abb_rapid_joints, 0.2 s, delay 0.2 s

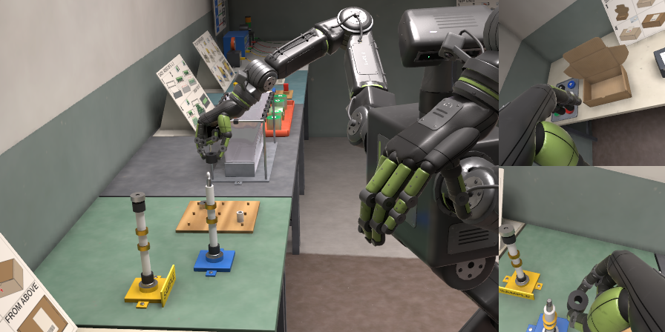R joints 23 130 -22 129 98 -33 74, 392 -362 272, 22 37 -90, 86 -51 -1, 12, tips 15 28 124, 15 65 125, 6 45 62, -10 43 56, -22 42 51. L joints 26 116 14 93 116 -90 9, 326 461 457, 0 0 -100, -100 0 0, 96, tips 15 12 123, 21 -106 124, 4 -106 125, -13 -107 122, -28 -104 102. Torso joints 353. Base. Camera 657 1010 757, -24 -91 -35, -96 27 -5
T_ROB_R: MoveAbsJ [22.6,130.2,-22.0,129.5,98.2,-32.6,74.3], vmax, fine, tool0;
T_ROB_R: g_MoveTo 11.6;
T_ROB_R: Set_thumb [15.2,28.4,123.8];
T_ROB_R: Set_index [15.1,64.8,124.5];
T_ROB_R: Set_middle [6.5,45.1,62.4];
T_ROB_R: Set_ring [-10.0,42.8,55.7];
T_ROB_R: Set_little [-21.9,42.1,50.5];
T_ROB_L: MoveAbsJ [25.7,116.0,14.2,92.8,115.5,-90.3,8.7], vmax, fine, tool0;
T_ROB_L: g_MoveTo 96.0;
T_ROB_L: Set_thumb [15.0,12.0,123.1];
T_ROB_L: Set_index [21.1,-105.7,124.2];
T_ROB_L: Set_middle [4.0,-106.2,125.3];
T_ROB_L: Set_ring [-12.6,-106.9,121.5];
T_ROB_L: Set_little [-28.2,-104.4,102.2];
Set_torso [352.8];
Set_base [0.0,0.0,0.0];

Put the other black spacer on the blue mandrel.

T_ROB_R: MoveAbsJ [13.6,131.7,-12.4,130.3,93.9,-31.1,84.5], vmax, fine, tool0;
T_ROB_R: g_MoveTo 0.0;
T_ROB_R: Set_thumb [16.3,47.7,117.8];
T_ROB_R: Set_index [17.9,46.8,118.6];
T_ROB_R: Set_ring [-10.1,43.0,55.6];
T_ROB_R: Set_little [-21.5,42.1,50.4];
T_ROB_L: MoveAbsJ [25.8,115.9,14.1,92.9,115.5,-90.3,8.8], vmax, fine, tool0;
Set_torso [353.6];
Set_base [-0.1,0.0,0.0];
